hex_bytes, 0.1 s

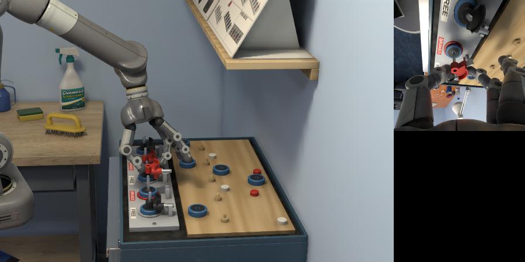R -108 688 1587, 21 95 -25, 92 -10 38, 34, tips 0 -31 175, 30 95 176, 0 27 178, -30 94 176. Base. Camera 799, 1 35 94, 100 -2 0

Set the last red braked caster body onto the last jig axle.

8097EE825800800800DFB800800800800800800800800800800800800800800800
